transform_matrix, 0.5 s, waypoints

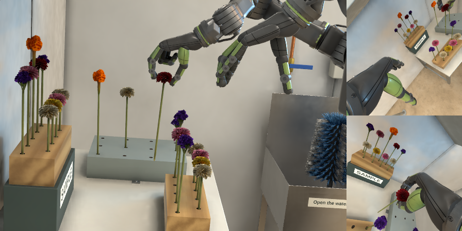R 608 -135 336, 25 -7 -97, 90 -35 25, 34, tips 15 21 124, 24 71 125, 7 69 125, -10 40 64, -21 40 58. L 532 336 426, 0 0 -100, -87 50 0, 96, tips 15 12 123, 21 -106 124, 4 -106 125, -13 -107 122, -28 -104 102. Base. Camera 906 1318 631, -21 -94 -26, -98 20 8
right matrix: 0.357 0.901 0.245 0.608 0.934 -0.351 -0.070 -0.135 0.023 0.254 -0.967 0.336; gripper: 0.034; thumb: 0.015 0.021 0.124; index: 0.024 0.071 0.125; middle: 0.007 0.069 0.125; ring: -0.010 0.040 0.064; little: -0.021 0.040 0.058
left matrix: -0.497 -0.868 0.000 0.532 -0.868 0.497 0.000 0.336 0.000 0.000 -1.000 0.426; gripper: 0.096; thumb: 0.015 0.012 0.123; index: 0.021 -0.106 0.124; middle: 0.004 -0.106 0.125; ring: -0.013 -0.107 0.122; little: -0.028 -0.104 0.102
base: 0.000 0.000 0.000

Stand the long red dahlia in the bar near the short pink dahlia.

right matrix: 0.356 0.902 0.246 0.571 0.934 -0.350 -0.067 -0.052 0.025 0.253 -0.967 0.318; gripper: 0.030; thumb: 0.015 0.023 0.124; index: 0.023 0.069 0.124; middle: 0.006 0.067 0.125; little: -0.022 0.040 0.058
left matrix: -0.497 -0.868 0.000 0.532 -0.868 0.497 0.001 0.337 -0.001 0.001 -1.000 0.426
